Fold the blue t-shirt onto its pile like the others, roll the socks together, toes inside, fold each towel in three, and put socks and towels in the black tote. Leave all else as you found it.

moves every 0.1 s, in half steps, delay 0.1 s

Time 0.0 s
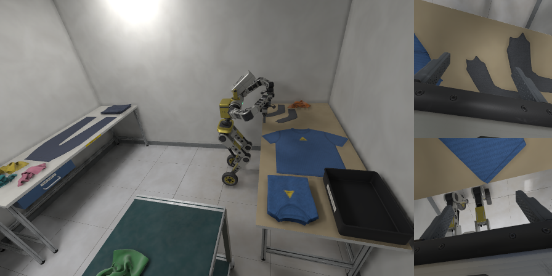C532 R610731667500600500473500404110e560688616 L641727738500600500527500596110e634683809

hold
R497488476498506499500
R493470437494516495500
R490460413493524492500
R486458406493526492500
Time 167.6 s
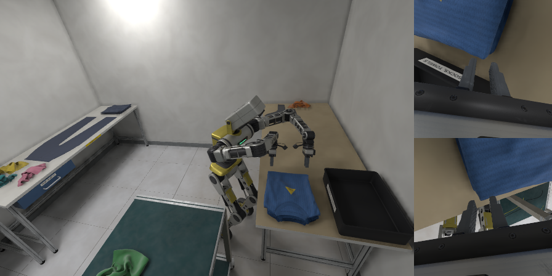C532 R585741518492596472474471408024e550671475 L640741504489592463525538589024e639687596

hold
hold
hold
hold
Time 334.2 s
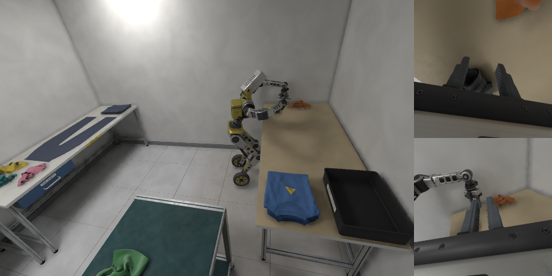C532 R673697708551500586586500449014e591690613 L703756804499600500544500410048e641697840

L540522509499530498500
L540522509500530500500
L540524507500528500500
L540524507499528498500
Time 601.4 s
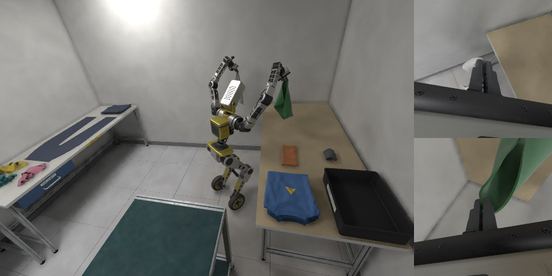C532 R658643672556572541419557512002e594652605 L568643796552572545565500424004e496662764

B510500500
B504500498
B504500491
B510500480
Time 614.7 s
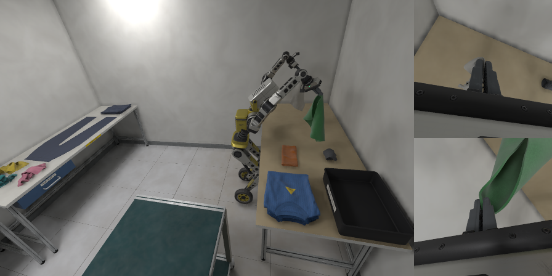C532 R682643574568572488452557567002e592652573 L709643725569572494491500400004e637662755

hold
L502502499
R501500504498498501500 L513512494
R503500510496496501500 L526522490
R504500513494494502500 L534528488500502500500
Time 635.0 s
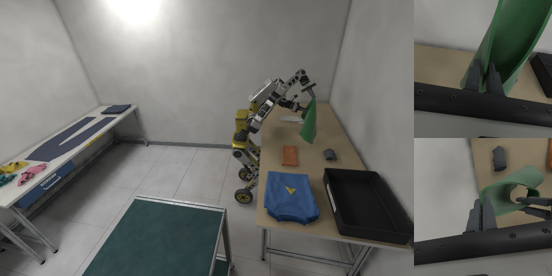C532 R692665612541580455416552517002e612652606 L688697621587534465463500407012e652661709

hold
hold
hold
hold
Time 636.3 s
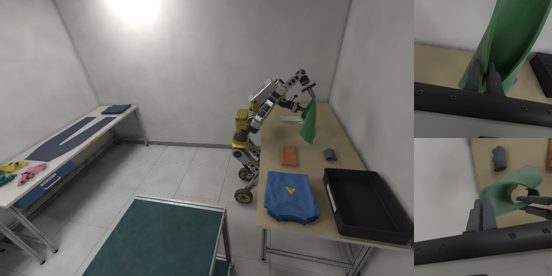C532 R692665612541580455416552517002e612652606 L688697621587534465463500407012e652661709

hold
hold
hold
hold
hold
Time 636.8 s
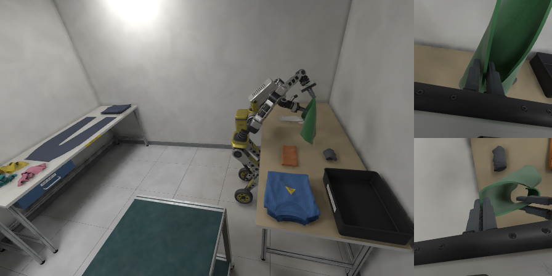C532 R692665612541580455416552517002e612652606 L688697621587534465463500407012e652661709

hold
hold
hold
L499506502
L497512503
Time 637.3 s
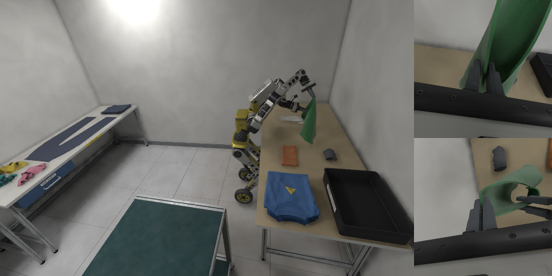C532 R692665612541580455416552517002e612652606 L688698621587534465463500407012e652661709

L497516503
L497516503
L497516503
L497514505
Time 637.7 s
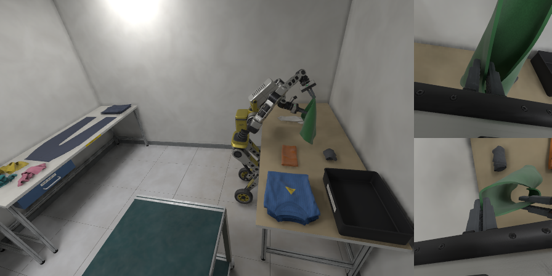C532 R692665612541580455416552517002e612652606 L687701622587534465462500407012e653661709

L495514504e498498499
L495516504
L495516504
L497516505
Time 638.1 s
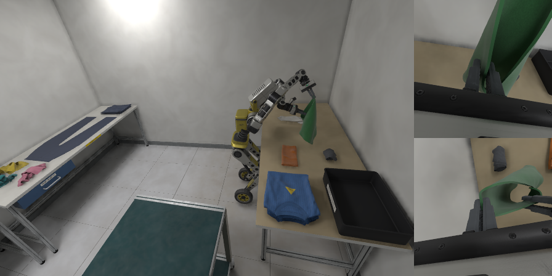C532 R691665612541580455416552517002e612652606 L686704622587534465462500407012e653662708

L497514505
L497514503
L497514503
L497516503
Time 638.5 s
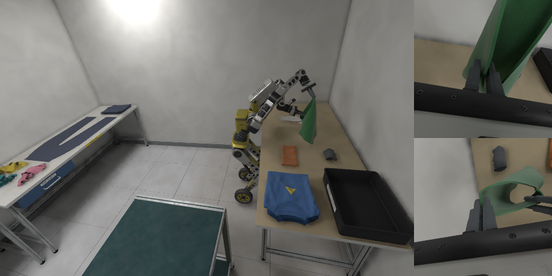C532 R692665612541580455416552517002e612652606 L686707623587534465463500407012e654663708

L495516504
L495514504
L497514503
L497514505
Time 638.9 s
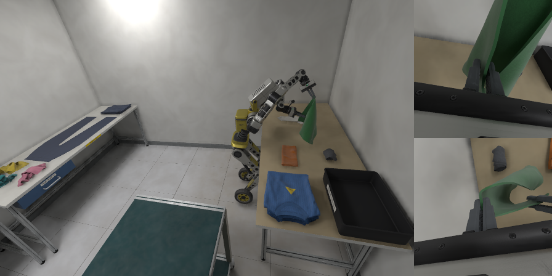C532 R692665612541580455416552517002e612652606 L685710624587534465462500407012e654663707

L499510502
hold
L500500500
hold
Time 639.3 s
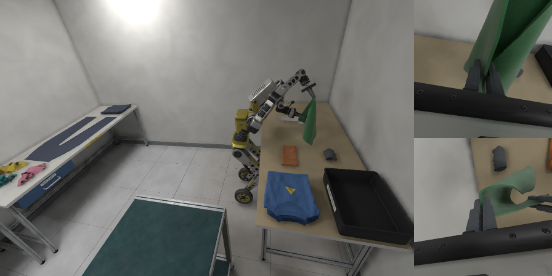C532 R692665612541580455416552517002e612652606 L684712624587534465463500407012e655664707

hold
hold
hold
hold
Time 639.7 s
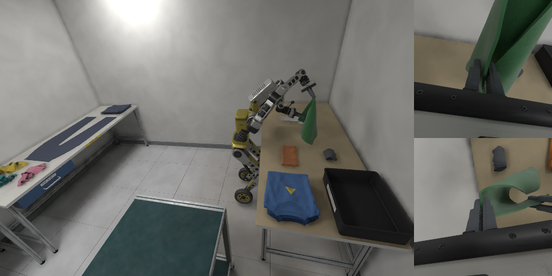C532 R692665612541580455416552517002e612652606 L684712624587534465463500407012e655664707

hold
hold
hold
hold
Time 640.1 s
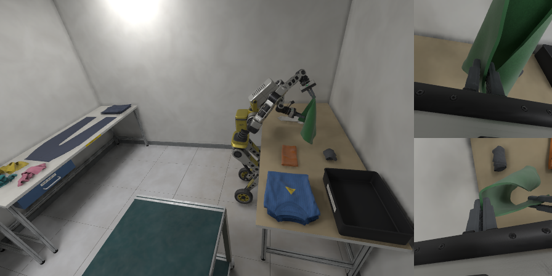C532 R692665612541580455416552517002e612652606 L684712624587534465463500407012e655664707

hold
hold
hold
hold
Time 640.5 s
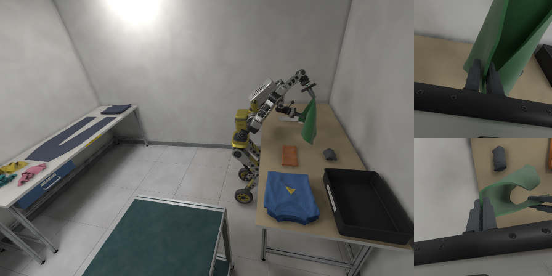C532 R692665612541580455416552517002e612652606 L684712624587534465463500407012e655664707

hold
hold
hold
hold
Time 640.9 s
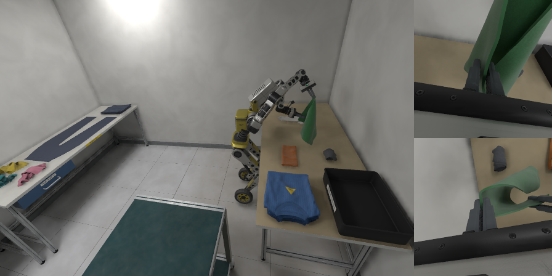C532 R692665612541580455416552517002e612652606 L684712624587534465463500407012e655664707

hold
hold
hold
hold
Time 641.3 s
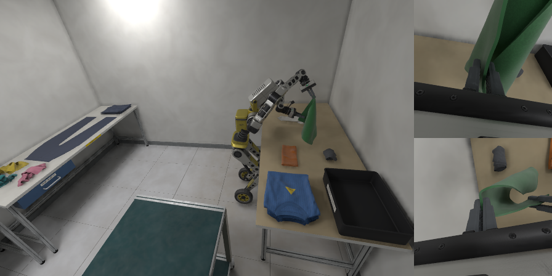C532 R692665612541580455416552517002e612652606 L684712624587534465463500407012e655664707

hold
hold
hold
hold
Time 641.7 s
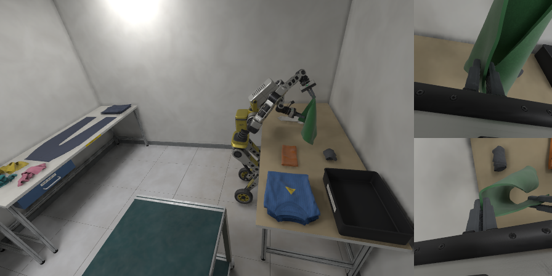C532 R692665612541580455416552517002e612652606 L684712624587534465463500407012e655664707

hold
hold
hold
hold
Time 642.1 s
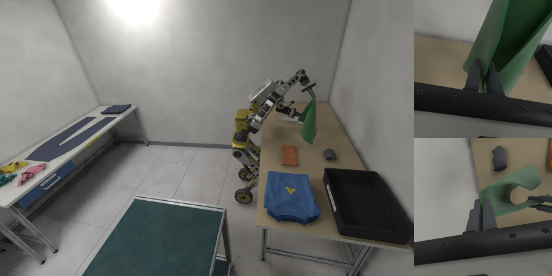C532 R692665612541580455416552517002e612652606 L684712624587534465463500407012e655664707

hold
hold
hold
hold
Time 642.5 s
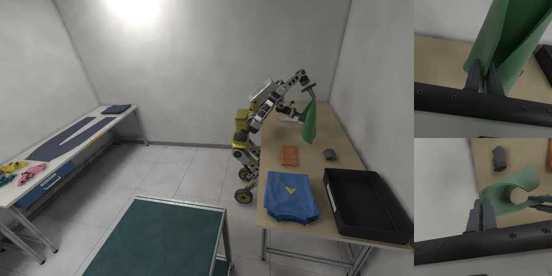C532 R692665612541580455416552517002e612652606 L684712624587534465463500407012e655664707

hold
hold
hold
hold
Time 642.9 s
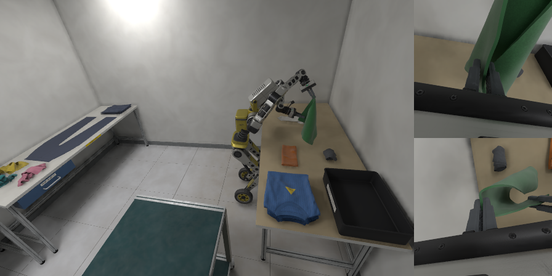C532 R692665612541580455416552517002e612652606 L684712624587534465463500407012e655664707

hold
hold
hold
hold
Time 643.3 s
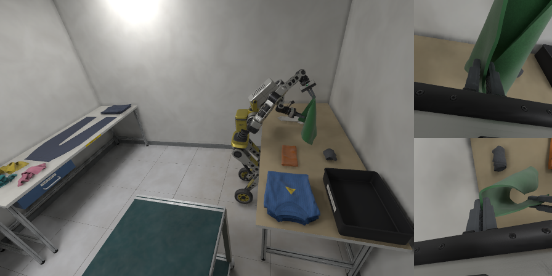C532 R692665612541580455416552517002e612652606 L684712624587534465463500407012e655664707

hold
hold
hold
hold
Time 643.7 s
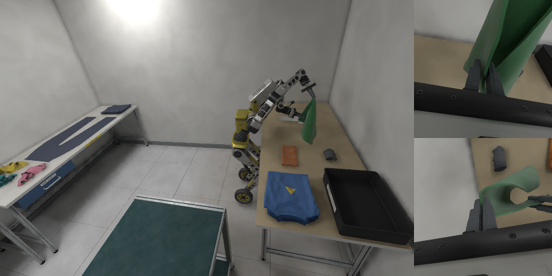C532 R692665612541580455416552517002e612652606 L684712624587534465463500407012e655664707

hold
hold
hold
hold
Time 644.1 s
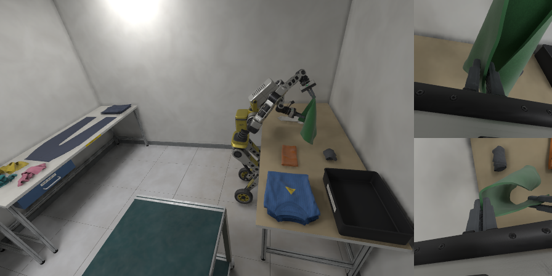C532 R692665612541580455416552517002e612652606 L684712624587534465463500407012e655664707

L496504501
L490508503
L489512504
L489512504e496496495
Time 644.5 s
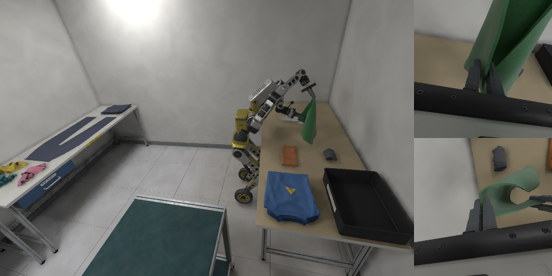C532 R692665612541580455416552517002e612652606 L683713625587534465463500407012e655664707

L489510505
L489510505
L489512504
L489512504
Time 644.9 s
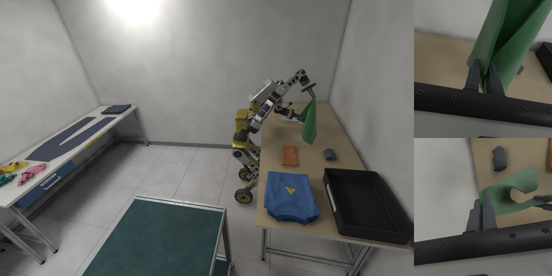C532 R692665612541580455416552517002e612652606 L681715626587534465463500407012e654664706

L489510504
L490510503
L490510503
L491510505
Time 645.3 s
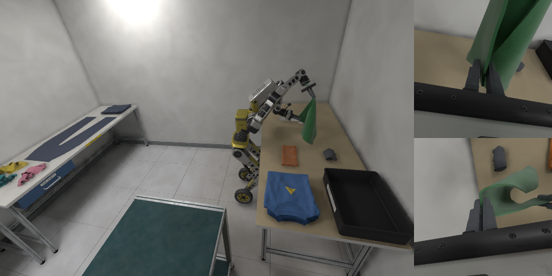C532 R692665612541580455416552517002e612652606 L678718627587534465462500407012e655664704

L493506504
hold
hold
hold
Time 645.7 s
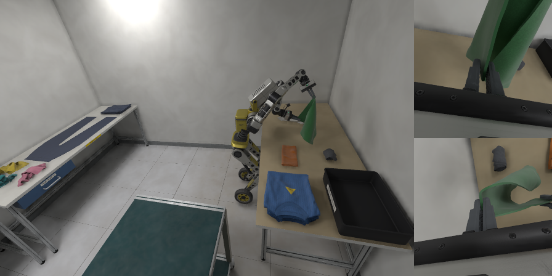C532 R692665612541580455416552517002e612652606 L677719627587534465463500407012e655665704

hold
L500500500500500500495
hold
hold
L500500500500500500497
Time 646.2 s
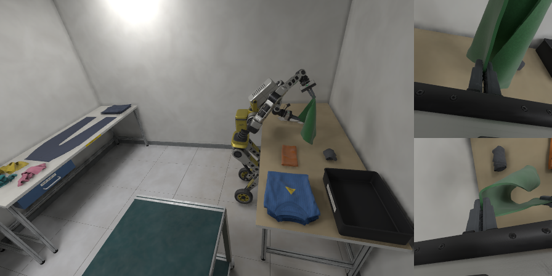C532 R692665612541580455416552517002e612652606 L677719627587534465463500407005e655665704

hold
hold
hold
hold
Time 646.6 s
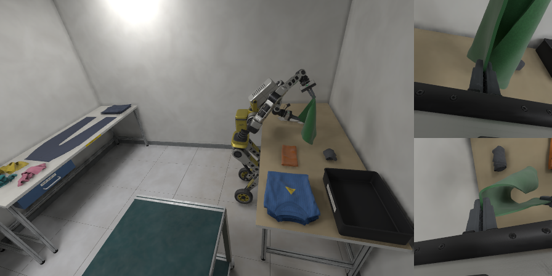C532 R692665612541580455416552517002e612652606 L677719627587534465462500407003e655665704

hold
hold
hold
hold
hold
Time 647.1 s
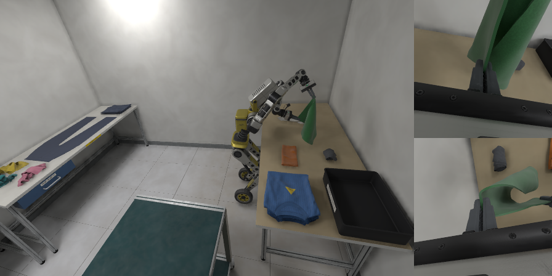C532 R692665612541580455416552517002e612652606 L677719627587534465462500407003e655665704

hold
hold
hold
hold
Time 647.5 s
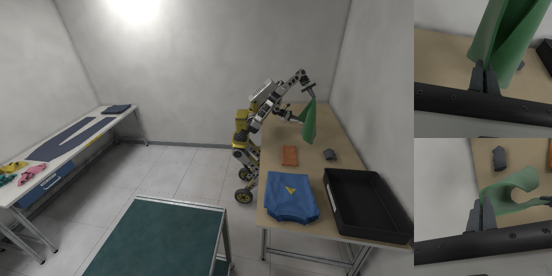C532 R692665612541580455416552517002e612652606 L677719627587534465462500407003e655665704

hold
hold
hold
hold
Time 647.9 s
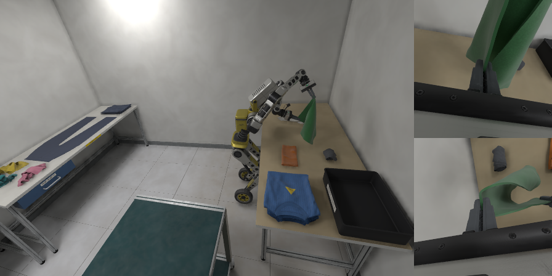C532 R692665612541580455416552517002e612652606 L677719627587534465462500407003e655665704

L500498500
L499496502501502502500
R498500501502500501500 L498494507501504504500
R496498501504500501500 L497492511501506504500
R494498500504500501500 L494492514502508506500
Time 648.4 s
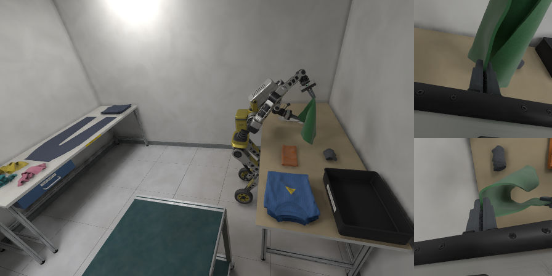C532 R691665612540580456416552518002e612652606 L677718628586536463461500408003e655664706

R494498500504500501500 L493490517504510505500
R492498500507500502500 L489488520504512507500
R492496500507498502500 L489486524505514509500e495494558
R490496501507498502500 L489484526505516509500e494496569
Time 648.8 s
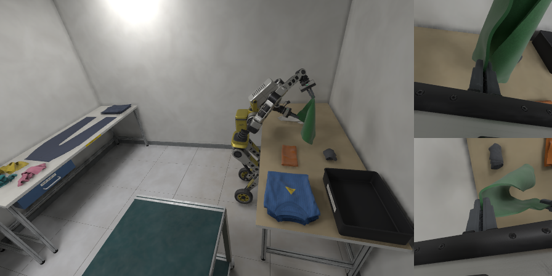C532 R690665612540583460416550519002e611652604 L675716632581541458454500411003e655663715

R488498502509498501500 L488482529507518510500e494502575
R488498502509498503500 L490480530510520512500e491506580
R488496502511498503500 L491478532510522512500e488510583
R488498502511498503500 L492476536510522512500
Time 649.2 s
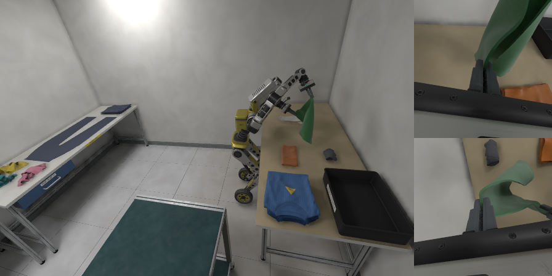C532 R687664612539585466414547520002e610651602 L673712638571549450442501419003e653663730

R485498500511498503500 L493474538512524511500
R485498500512498505500 L493474538514526512500
R484500501514498504500 L495472537516526512500
R484502501514496504500 L498470536517526509500
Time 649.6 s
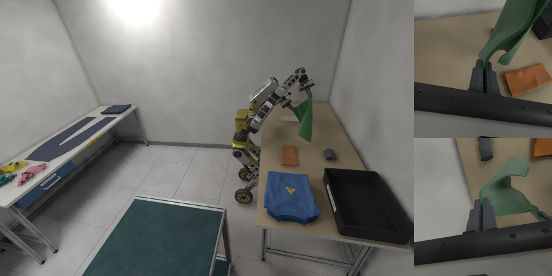C532 R684663613538589474413543523002e608651598 L671706647557560443428502430003e650668747

R484502501514496504500 L500470535519528509500
R484504501514498504500 L503472537519528509500
R484506501514498504500 L505472536521528508500
R484506501514496504500 L506472534523528508500
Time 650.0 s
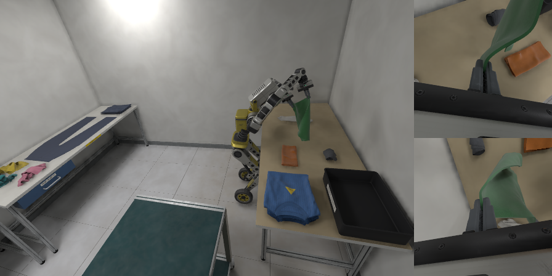C532 R681664613536592484411539525002e607651593 L671699655541571443416505446003e648673756

R484510501514496506500 L507472531523528508500
R484512501514496506500e486502475 L509474529523528506500
R482514501514496504500 L510476526524528503500
R481514500514498504500 L509476522523528501500
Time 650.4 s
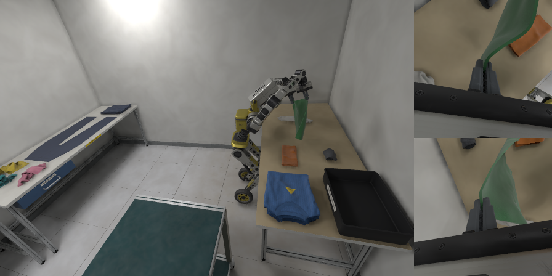C532 R677666613533594495409533526002e604651588 L673693661525582449406508466003e649675756

R484518501514498504500 L512478519523526501500e504484474
R484520501514496504500 L514482519525526499500e504480472
R484520501514496504500 L514482517525524499500
R485520500512498505500 L514484512522522497500
